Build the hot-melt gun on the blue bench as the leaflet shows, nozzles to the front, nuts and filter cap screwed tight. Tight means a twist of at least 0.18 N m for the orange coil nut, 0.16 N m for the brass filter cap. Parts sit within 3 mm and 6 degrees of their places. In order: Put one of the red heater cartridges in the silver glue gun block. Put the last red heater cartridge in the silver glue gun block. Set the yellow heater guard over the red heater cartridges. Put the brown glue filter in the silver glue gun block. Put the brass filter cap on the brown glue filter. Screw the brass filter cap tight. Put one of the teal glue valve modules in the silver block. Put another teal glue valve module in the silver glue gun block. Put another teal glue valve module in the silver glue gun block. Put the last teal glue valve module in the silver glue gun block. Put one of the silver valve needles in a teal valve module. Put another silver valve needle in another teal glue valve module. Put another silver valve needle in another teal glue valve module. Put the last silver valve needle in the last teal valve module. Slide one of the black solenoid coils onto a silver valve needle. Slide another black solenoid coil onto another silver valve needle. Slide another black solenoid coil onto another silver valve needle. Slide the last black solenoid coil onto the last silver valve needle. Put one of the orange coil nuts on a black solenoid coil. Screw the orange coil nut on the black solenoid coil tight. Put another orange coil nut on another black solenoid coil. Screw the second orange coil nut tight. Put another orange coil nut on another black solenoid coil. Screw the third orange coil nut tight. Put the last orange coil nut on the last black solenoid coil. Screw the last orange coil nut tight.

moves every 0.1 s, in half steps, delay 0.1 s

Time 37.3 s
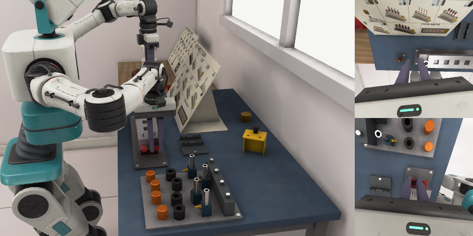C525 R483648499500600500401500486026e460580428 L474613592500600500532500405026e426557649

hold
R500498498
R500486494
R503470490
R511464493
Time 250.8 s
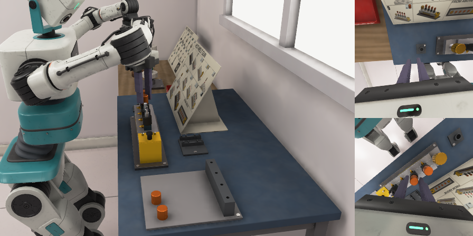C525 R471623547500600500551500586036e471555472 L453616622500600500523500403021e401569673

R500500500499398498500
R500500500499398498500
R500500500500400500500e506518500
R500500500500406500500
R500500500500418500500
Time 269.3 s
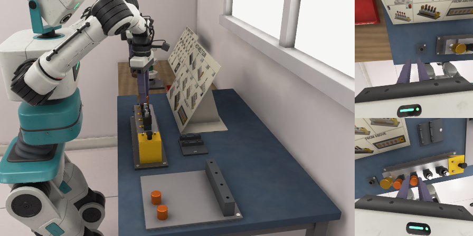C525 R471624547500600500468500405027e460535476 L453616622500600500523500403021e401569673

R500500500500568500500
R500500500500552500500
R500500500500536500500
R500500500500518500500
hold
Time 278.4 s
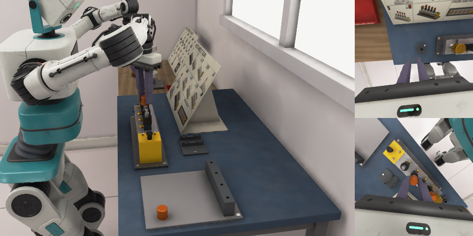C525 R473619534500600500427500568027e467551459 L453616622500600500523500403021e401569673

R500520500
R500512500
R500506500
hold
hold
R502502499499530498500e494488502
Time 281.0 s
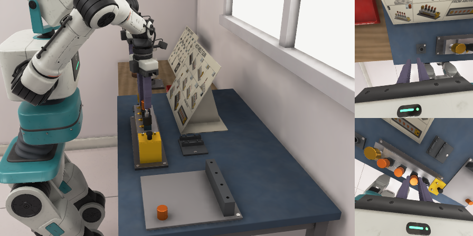C525 R473622534500600500542500409027e453528466 L453615622500600500523500403021e401569673

R501502497500600500500e502504499
R501502497500600500500e499498503
R501502497500600500500e497496503
R500504500499588498500e501502502
R500504500499572498500e503504501
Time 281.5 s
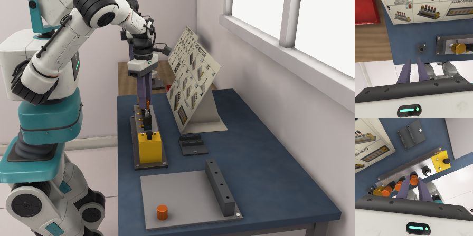C525 R473623534500600501449500414027e453528466 L453615622500600500523500403021e401569673

R502502499500542500500
hold
hold
R500500500500500500500
hold
hold
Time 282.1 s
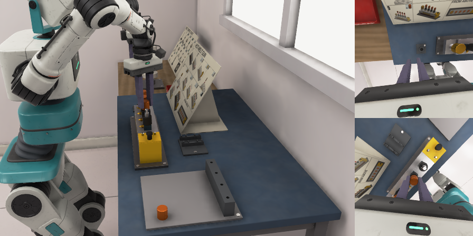C525 R473623534500600500422500437027e453528466 L453616622500600500523500403021e401569673

hold
R500500500500500500514
R500500500500500500509
hold
hold
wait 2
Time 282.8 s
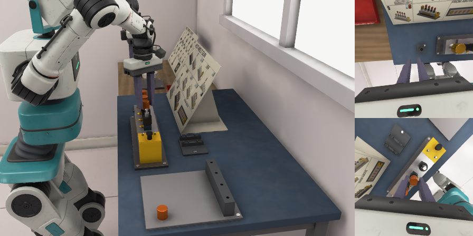C525 R473623534500600500422500437036e453528466 L453616622500600500523500403021e401569673

R500500500500498500500
R500502500500474500500
R502502499500444500500
R502502499500422500500e519522487
R500502500500408500500
R498500501500400500500
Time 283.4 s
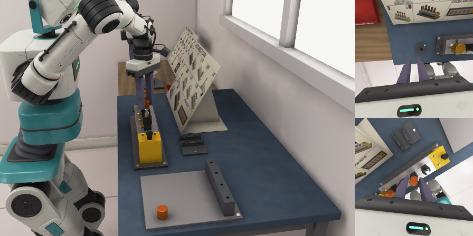C525 R473623534500600500451500413036e456532464 L453615622500600500523500403021e401569673

R500500500500398500500e518528490
R502500499499400498500
R500500500499400498500
R500500500498400501500e517526494
R500502500498400501500
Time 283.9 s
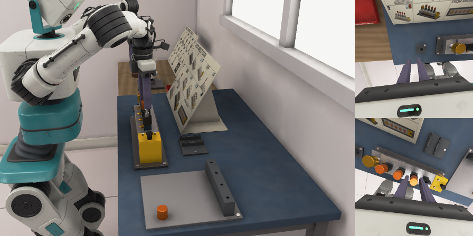C525 R473623534500600501545500410036e461540461 L453616622500600500523500403021e401569673

R500500500500398500500
R500500500500398500500e513524494
R500500500500400500500
R500500500500400500500
R500500500499398498500e510520499
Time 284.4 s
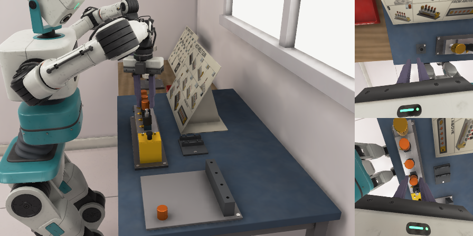C525 R473623534500600500599501487036e465548459 L453615622500600500523500403021e401569673

R500500500499398498500
R500500500498400501500
R500502500498400501500e509520501
R500502500500398500500
R500500500500398500500e506516500
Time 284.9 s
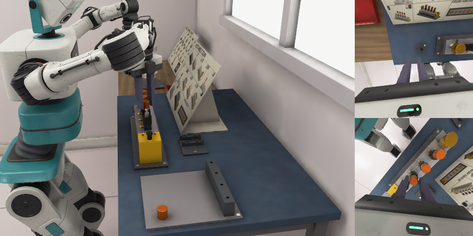C525 R473623534500600500566500575036e468554459 L453616622500600500523500403021e401569673

R500500500500400500500
R500500500500400500500
R500500500500400500500e506518500
R500500500500400500500
R500500500500408500500
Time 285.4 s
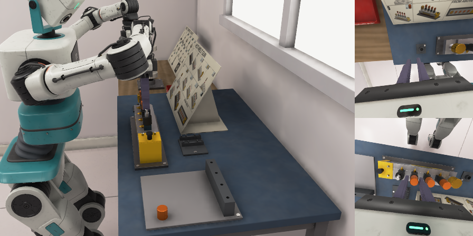C525 R473623534500600500475500597036e470559459 L453616622500600500523500403021e401569673

R500500500500424500500e504514501
R500500500500454500500
R500500500500482500500
hold
R500500500500500500464
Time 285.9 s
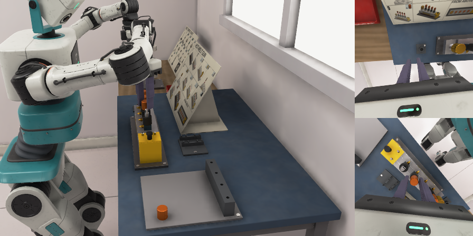C525 R473623534500600500426500568036e471563459 L453616622500600500523500403021e401569673

hold
hold
hold
R500500500500504500500
R500500500500526500500
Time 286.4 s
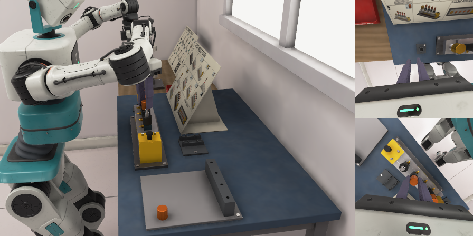C525 R473623534500600500426500568027e471563459 L453616622500600500523500403021e401569673

R500500500500554500500e496486499
R500500500500578500500
R500500500500594500500
R502500499500600500500e494482500
R502500499500600500500
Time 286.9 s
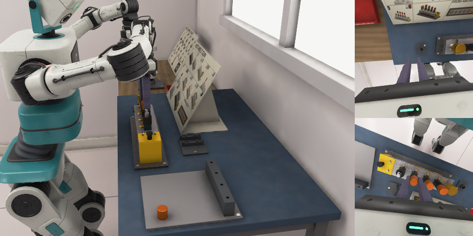C525 R473623534500600500475500597027e471560459 L453616622500600500523500403021e401569673

R500500500499600498500e492476501
R500500500499602498500
R502500499500602500500e490476501
R502500499500600500500
R502500499499600498500
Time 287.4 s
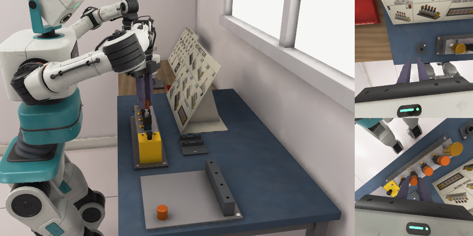C525 R473623534499600500566501575027e468554459 L453616622500600500523500403021e401569673

R500500500499602498500e490476501
R502500499500602500500
R502500499500600500500e488474502
R502500499499600498500
R500500500499602498500
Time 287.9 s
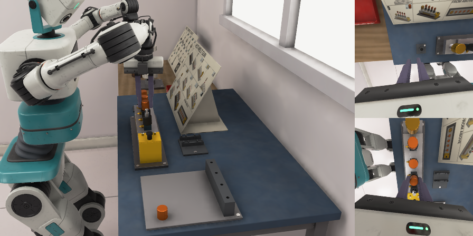C525 R473623534499600500599501488027e466548459 L453615622500600500523500403021e401569673

R502500499499602498500e485472505
R502500499499600498500
R502500499499602498500e482470508
R502500499499602498500
R502500499500600500500e482470510
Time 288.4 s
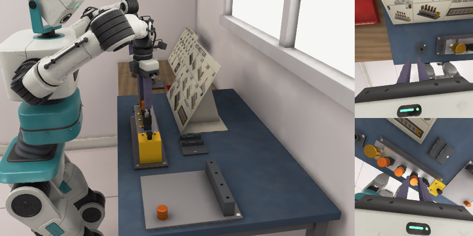C525 R473623534500600500545500411027e462540461 L453616622500600500523500403021e401569673

R500500500500600500500
R500502500499602498500
R500502500499600498500e475468515
R501500497500590500500
R501500497500576500500
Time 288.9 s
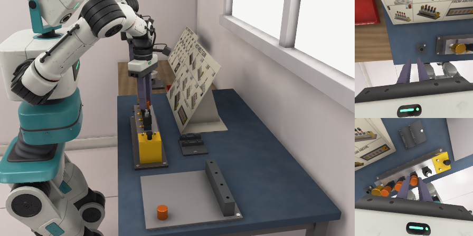C525 R473623534500600500452500412027e456532464 L453616622500600500523500403021e401569673

R500500500499548498500
R500500500499518498500
hold
hold
R502500499500500500515
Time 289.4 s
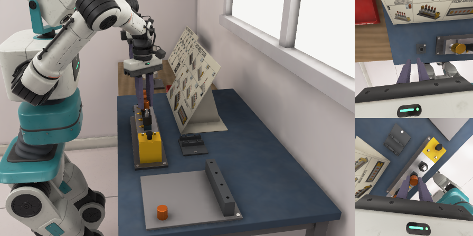C525 R473623534500600500423500437027e454529466 L453616622500600500523500403021e401569673

R502500499500500500509
hold
hold
R500500500499488498500
R498500501499460498500e506506498
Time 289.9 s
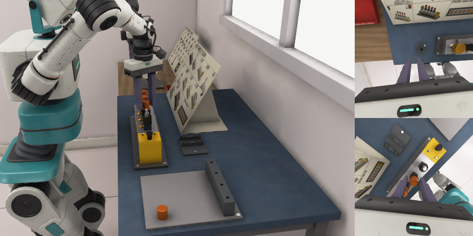C525 R473623534500600500423500436038e454530465 L453616622500600500523500403021e401569673

R498500501500434500500
R500500500500414500500e519526487
R500502500498402501500
R500500500498398501500e522530489
R500500500500400500500
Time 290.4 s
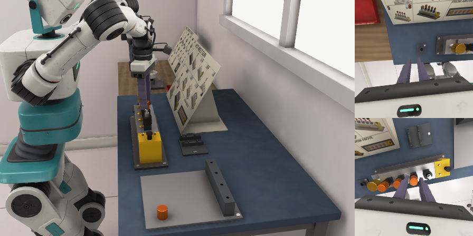C525 R473623534500600500488500401036e458535463 L453616622500600500523500403021e401569673

R500500500500400500500e518528490
R500502500498398501500
R500500500498398501500e515524495
R500500500500400500500
R500500500500400500500
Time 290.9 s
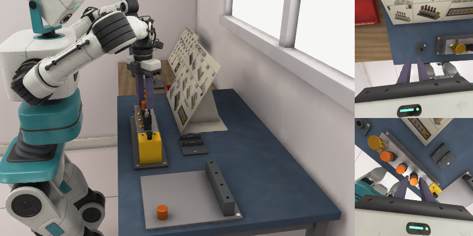C525 R473623534500600500576500434036e463543460 L453616622500600500523500403021e401569673

R500500500500400500500e511522496
R500500500500400500500
R500500500500398500500
R500502500500398500500e510522499
R502500499499400498500
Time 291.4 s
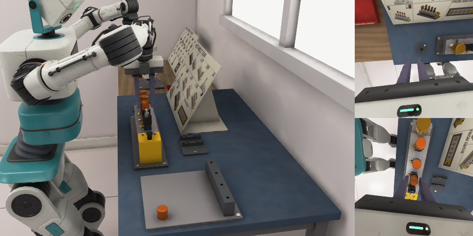C525 R473623534499600500597501526036e467550459 L453616622500600500523500403021e401569673

R500500500499400498500
R500500500498398501500e509518501
R500500500498398501500
R498500501500400500500
R500500500500400500500e506518498
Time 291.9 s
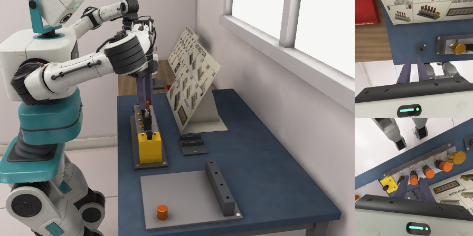C525 R473623534500600500533500595036e469556459 L453616622500600500523500403021e401569673

R500500500500398500500
R500500500500398500500e506518498
R500502500500404500500
R500500500500416500500
R500500500500438500500e503508501
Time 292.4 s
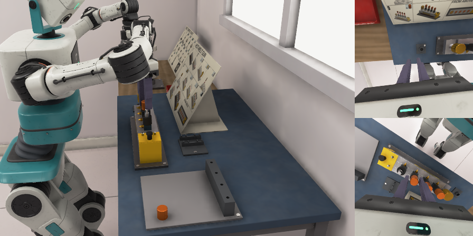C525 R473623533500600500443500582036e471561459 L453615622500600500523500403021e401569673

R501500502500470500500
R500500500500492500500
R500500500
R500500500500500500464
hold
hold
